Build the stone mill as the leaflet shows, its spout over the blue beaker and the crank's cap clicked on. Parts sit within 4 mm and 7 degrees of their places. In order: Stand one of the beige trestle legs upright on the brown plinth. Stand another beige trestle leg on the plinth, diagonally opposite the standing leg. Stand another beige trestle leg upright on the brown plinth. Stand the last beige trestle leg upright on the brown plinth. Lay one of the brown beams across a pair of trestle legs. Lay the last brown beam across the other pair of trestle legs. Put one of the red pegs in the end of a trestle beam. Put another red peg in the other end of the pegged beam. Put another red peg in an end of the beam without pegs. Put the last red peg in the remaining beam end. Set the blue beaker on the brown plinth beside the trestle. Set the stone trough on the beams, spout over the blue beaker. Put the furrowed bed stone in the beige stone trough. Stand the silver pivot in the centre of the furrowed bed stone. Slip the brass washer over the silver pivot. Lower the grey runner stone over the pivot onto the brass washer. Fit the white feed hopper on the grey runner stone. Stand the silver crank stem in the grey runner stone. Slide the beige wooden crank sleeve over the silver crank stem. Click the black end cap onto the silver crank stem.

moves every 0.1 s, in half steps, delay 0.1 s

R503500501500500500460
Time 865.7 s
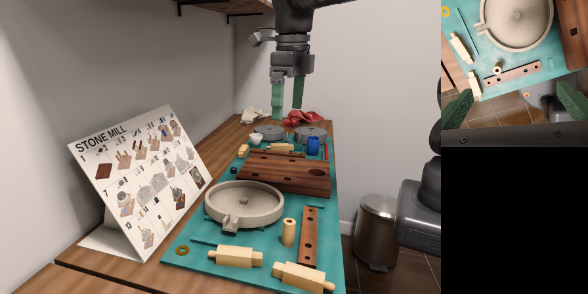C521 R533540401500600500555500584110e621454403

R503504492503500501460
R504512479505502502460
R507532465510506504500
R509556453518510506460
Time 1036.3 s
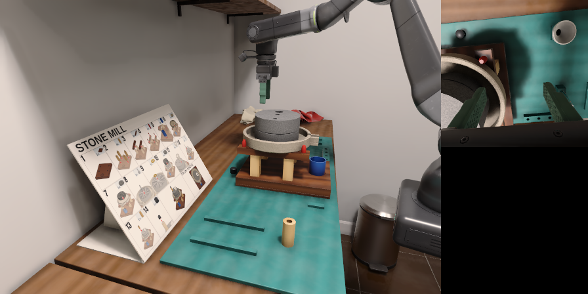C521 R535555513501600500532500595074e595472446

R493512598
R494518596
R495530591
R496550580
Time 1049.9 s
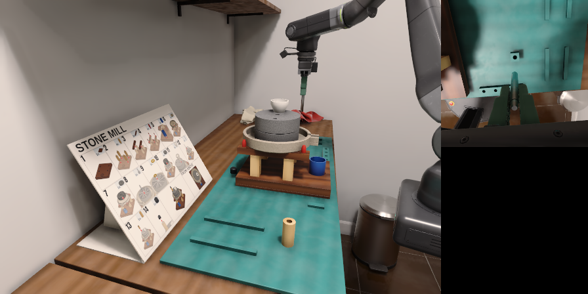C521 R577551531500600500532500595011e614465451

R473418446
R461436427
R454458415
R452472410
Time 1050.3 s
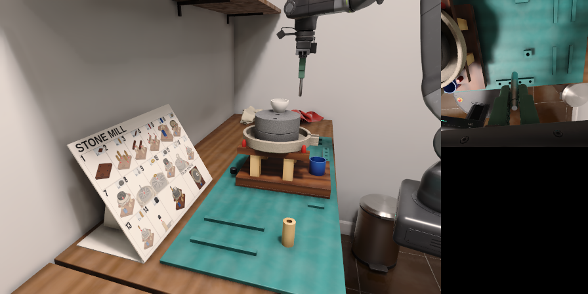C521 R570535519500600500532499595011e617460441

R453476407
R451478408
R451480408
R451480408
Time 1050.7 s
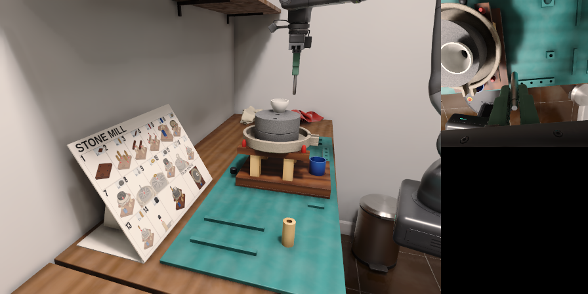C521 R558529496500600501532499595011e619456428

R450480406
R451478408
R451480408
R451488408
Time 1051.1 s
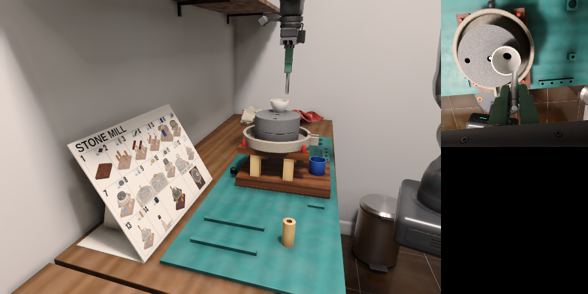C521 R548526479501600501532499595011e620455422

R452500410
R459524422
R469554441
R483564464
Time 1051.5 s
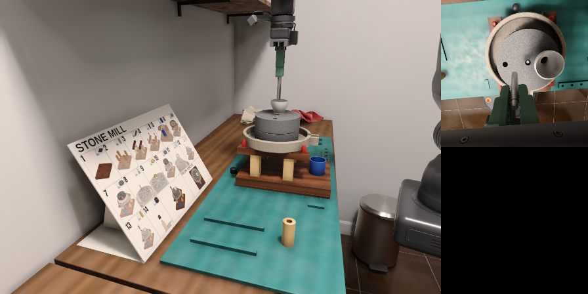C521 R539529461501600501532499595011e619455417

R494552485
R500532496
R502514499
hold
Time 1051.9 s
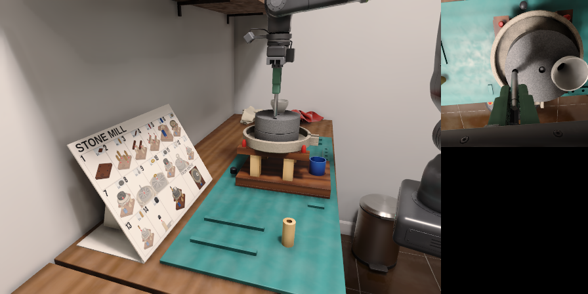C521 R537539458500600500532500595011e616456417

hold
R503500501
R502506504
R501510502
R502510499
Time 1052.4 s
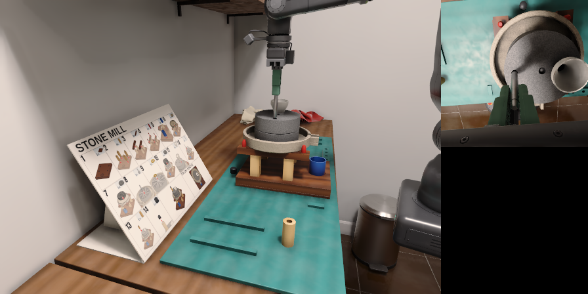C521 R537540458500600500532500595011e615456417

R502512499503502501500
R502516499
R504520498500500500500
R503522501
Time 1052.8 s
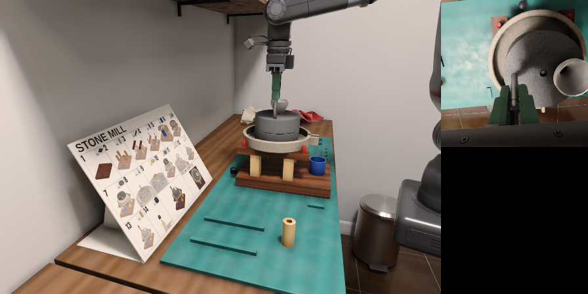C521 R537544458500600501532499595011e615456417

R503522501
R502520499
R502512499
hold
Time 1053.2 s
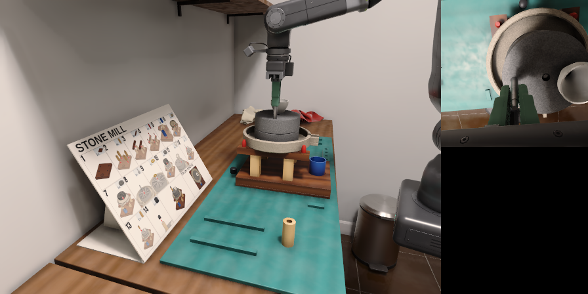C521 R537548458500600501532499595011e613456417

hold
R502500499500500500511
hold
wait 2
R503490501
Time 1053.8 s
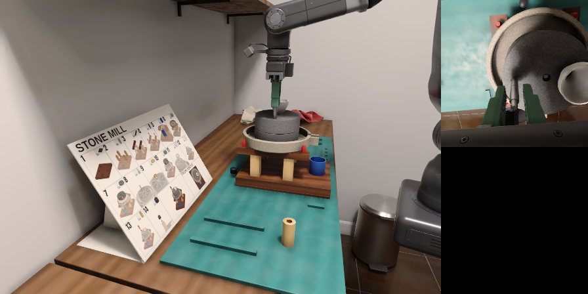C521 R537548458500600501532499595022e613456418

R503474501
R502456499
R502442499
R502444484
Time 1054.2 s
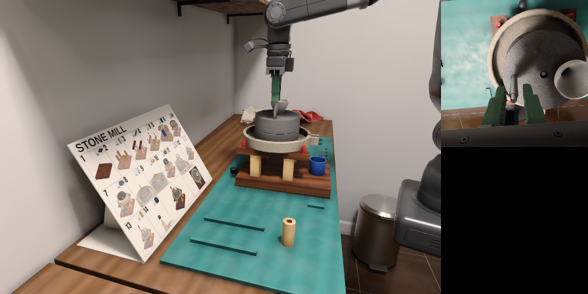C521 R537542458500600501532499595022e616456417

R500458459
R499488435500500500522
R498528423
R497556421
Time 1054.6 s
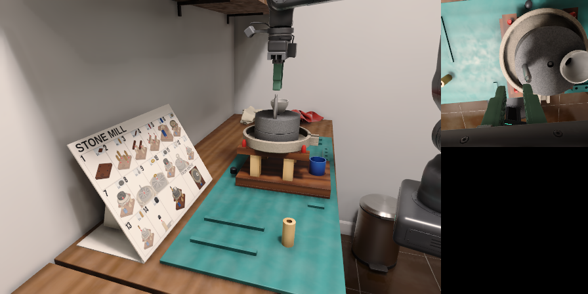C521 R536536448500600501532499595022e619455413

R497566421
R498566423
R498566423
R498566423
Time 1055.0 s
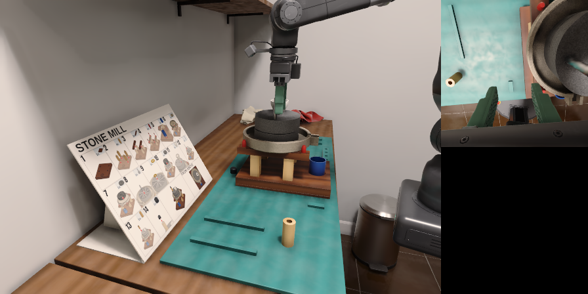C521 R535549433500600501532499595044e618455410

R498566423
R498566423
R499566425
R499566425498498501500
